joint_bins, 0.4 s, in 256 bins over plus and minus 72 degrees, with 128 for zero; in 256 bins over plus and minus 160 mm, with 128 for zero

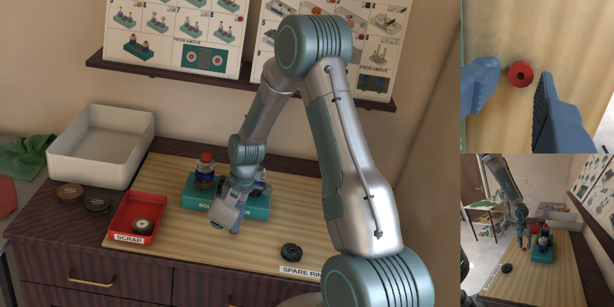R joints -21 43 113 3 26 -59, 484 183 50, -5 1 -100, -98 22 5, 37. Torso joints 330. Camera -409 270 855, 84 -5 -54, 1 -99 11

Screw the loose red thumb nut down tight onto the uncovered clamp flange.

128 133 127 129 125 133 106 128
